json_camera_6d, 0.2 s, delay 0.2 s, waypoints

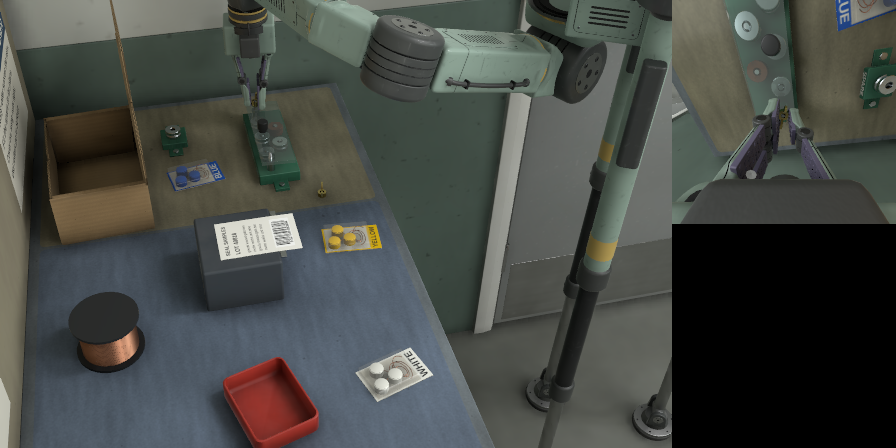R -143 -225 1525, 0 75 66, -100 6 -7, 11. Base. Camera 895, 0 -76 -66
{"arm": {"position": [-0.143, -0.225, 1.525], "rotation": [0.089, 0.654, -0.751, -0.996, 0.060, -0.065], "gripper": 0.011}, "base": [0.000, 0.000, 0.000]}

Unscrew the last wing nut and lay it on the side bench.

{"arm": {"position": [-0.143, -0.225, 1.524], "rotation": [0.318, 0.615, -0.721, -0.948, 0.208, -0.240], "gripper": 0.008}, "base": [0.000, 0.000, 0.000]}
